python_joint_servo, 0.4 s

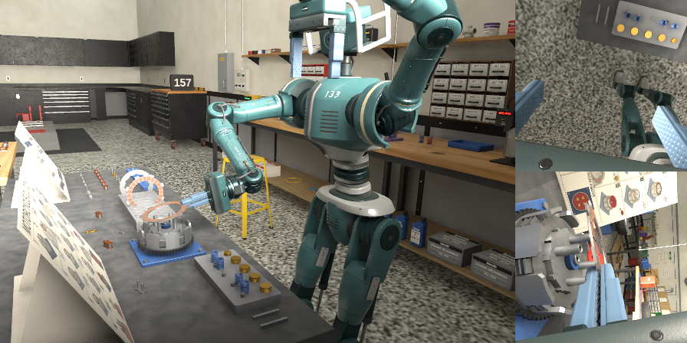R joints 84 7 -122 96 2 -87 32, 561 6 1004, 98 1 -21, 21 0 98, 2. L joints -22 137 35 67 130 -108 8, 435 408 1361, 0 0 -100, 0 -100 0, 110. Torso joints 476. Base. Camera 878 1043 1355, -45 -86 -23, -89 46 1
right.servo_j([1.472, 0.117, -2.136, 1.681, 0.034, -1.515, 0.556])
right.gripper.move(0.002)
left.servo_j([-0.388, 2.394, 0.617, 1.176, 2.262, -1.888, 0.138])
left.gripper.move(0.110)
torso.move(0.476)
base.move(0.000, 0.000, 0.000)

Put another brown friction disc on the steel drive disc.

right.servo_j([1.404, 0.096, -2.164, 1.608, -0.018, -1.499, 0.585])
right.gripper.move(0.000)
